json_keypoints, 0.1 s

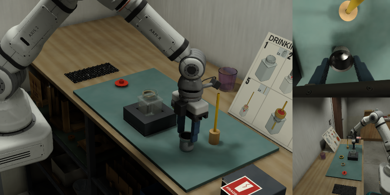R 496 -347 68, -1 0 -100, 11 -99 0, 49. Camera -199 -1334 853, 43 76 -49, 88 -48 2
{"arm": {"points": [497.1, -347.1, 187.6, 492.4, -312.6, 67.7, 500.2, -381.2, 67.5]}}

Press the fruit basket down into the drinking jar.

{"arm": {"points": [496.9, -346.1, 193.4, 492.7, -314.7, 73.4, 499.8, -377.3, 73.3]}}
